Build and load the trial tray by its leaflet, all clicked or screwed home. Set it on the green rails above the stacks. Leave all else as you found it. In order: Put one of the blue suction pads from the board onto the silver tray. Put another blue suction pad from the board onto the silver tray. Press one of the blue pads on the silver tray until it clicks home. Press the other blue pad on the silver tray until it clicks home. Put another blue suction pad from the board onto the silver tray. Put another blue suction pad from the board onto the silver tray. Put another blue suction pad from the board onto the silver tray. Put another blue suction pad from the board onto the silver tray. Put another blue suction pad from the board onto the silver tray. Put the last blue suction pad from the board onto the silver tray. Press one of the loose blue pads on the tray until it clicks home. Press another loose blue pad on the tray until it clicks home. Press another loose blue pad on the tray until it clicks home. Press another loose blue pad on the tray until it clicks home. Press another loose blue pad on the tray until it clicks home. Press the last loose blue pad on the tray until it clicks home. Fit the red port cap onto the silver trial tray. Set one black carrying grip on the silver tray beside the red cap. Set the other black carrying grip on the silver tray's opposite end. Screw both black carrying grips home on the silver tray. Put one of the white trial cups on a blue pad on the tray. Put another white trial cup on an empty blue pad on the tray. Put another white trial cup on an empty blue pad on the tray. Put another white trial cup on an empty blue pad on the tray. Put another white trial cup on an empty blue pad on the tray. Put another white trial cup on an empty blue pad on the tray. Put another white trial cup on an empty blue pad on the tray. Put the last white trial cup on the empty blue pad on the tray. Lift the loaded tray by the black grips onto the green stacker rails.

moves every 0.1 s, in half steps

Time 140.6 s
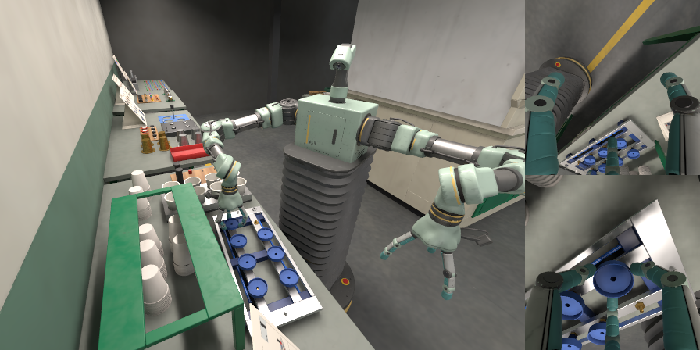C530 R474658436500600500568500574057t500465646i533518646m468518647e449589502 L604621358500600500518500402142t500582647i571459647m429459647e668567388

Rt500496500i503502500m497502500
Rt500493500i505503500m494503500
Ri503503500
hold
Rm499501500
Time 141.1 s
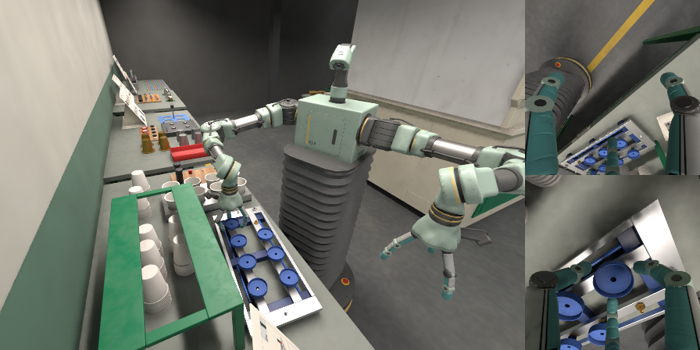C530 R474658436500600500568500574070t500457646i537521646m462521647e449589502 L604621358500600500518500402142t500582647i571459647m429459647e668567388

hold
R500482503
R500454503
R491432518
R474426541500498500500
R455436572
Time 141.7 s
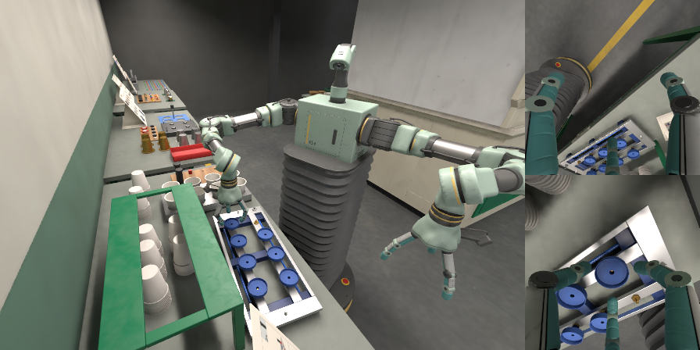C530 R473650438500600500568500574070t500457646i537521646m463522647e448584504 L604621358500600500518500402142t500582647i571459647m429459647e668567388

R439450596500496500500
R430462611500496500500
R426470619500494500500
R425476620
R425478620502494499500
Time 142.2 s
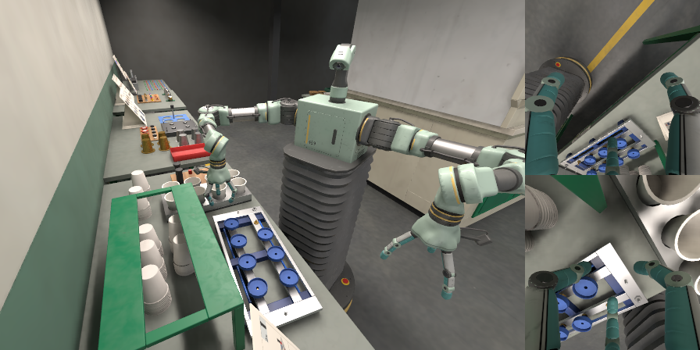C530 R459642458500600499565501576070t500457646i537521646m463522647e442578527 L604621358500600500518500402142t500582647i571459647m429459647e668567388

R423482621
R423486621502494499500
R424492623
R423496621500496500500
R423498621501496502500
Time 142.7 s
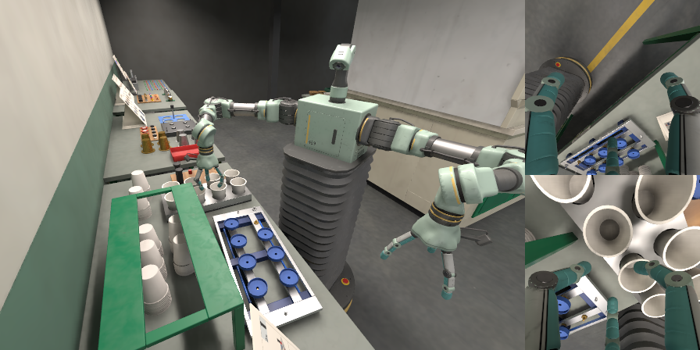C530 R444640482500600500563500578070t500457646i537521646m463522647e444575553 L604621358500600500518500402142t500582647i571459647m429459647e668567388

R423498621501494502500
R423498621
R423498621500494500500
R423502621
R425510620500496500500
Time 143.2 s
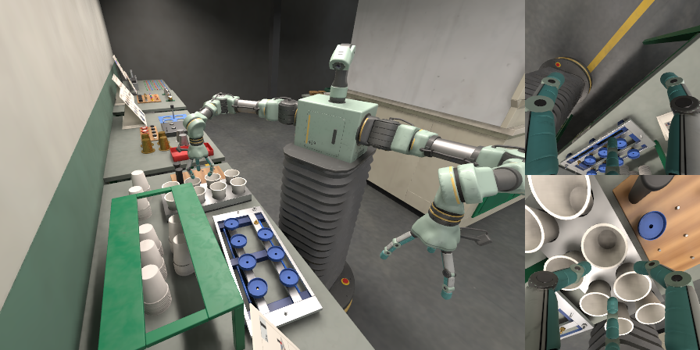C530 R428640506500600500560500580070t500457646i537521646m463522647e451574573 L604621358500600500518500402142t500582647i571459647m429459647e668567388

R428526615501496502500
R433548608501494502500
R447568587
R465580559
R483572529498498501500
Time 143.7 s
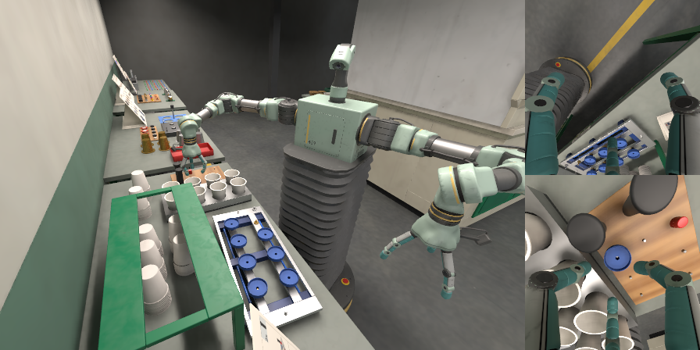C530 R415650526500600500557500582070t500457646i537521646m463522647e455575581 L604621358500600500518500402142t500582647i571459647m429459647e668567388

R494546512
hold
R501502502
hold
hold
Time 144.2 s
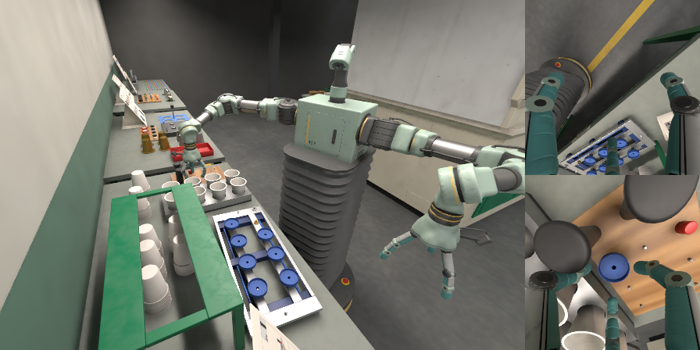C530 R414656527500600500557500582070t500457646i537521646m463522647e455576581 L604621358500600500518500402142t500582647i571459647m429459647e668567388

hold
R501518502
R503538503
R503550503
R503548503t500503501i497498501m504498500
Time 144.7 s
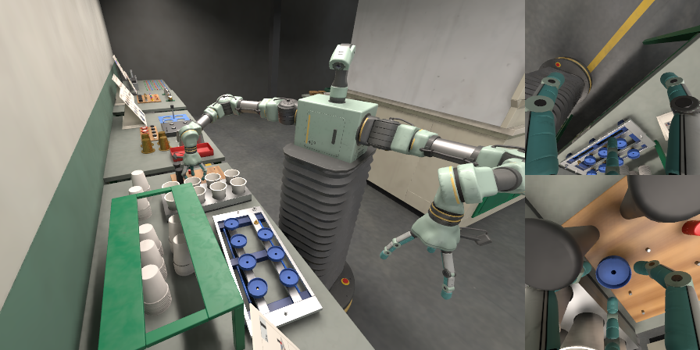C530 R414662527500600500557500582070t500457646i537521646m463522647e455577580 L604621358500600500518500402142t500582647i571459647m429459647e668567388

R501536502t500511501i490494501m510494500
R501524502501500502500t500511500m510494500
Rt500512500i490494500m510494500
R503504500t500502499i496498498m504498499
Rt500503498i493496497m507496497
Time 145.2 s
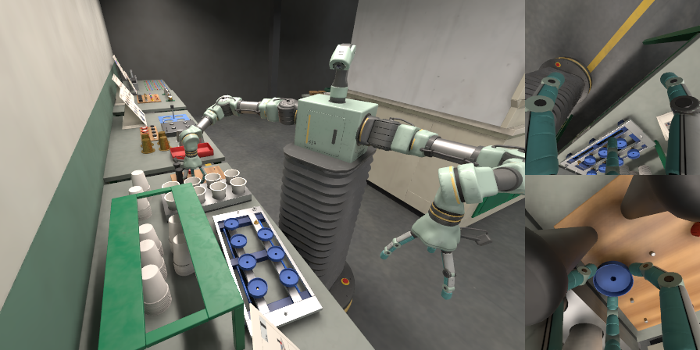C530 R414666527499600500557500582054t500465647i531518647m470518647e454579579 L604621358500600500518500402142t500582647i571459647m429459647e668567388

hold
Ri494497498m505497498
R501500502t500504499
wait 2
R501484502
R503468500
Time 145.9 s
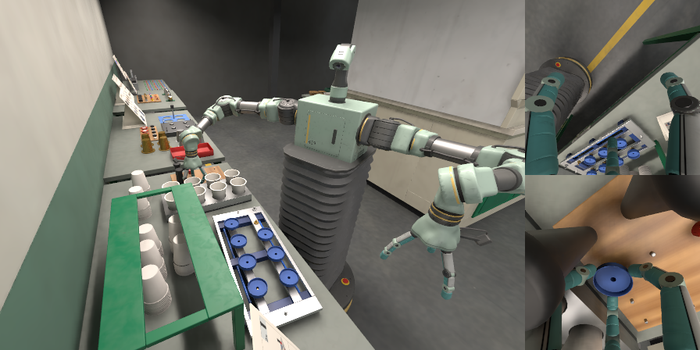C530 R414666527499600500557500582052t500465646i529517646m471517646e454579579 L604621358500600500518500402142t500582647i571459647m429459647e668567388

R507438497
R514412489i497497499m503497499
R528392475
R544384459
R562392443
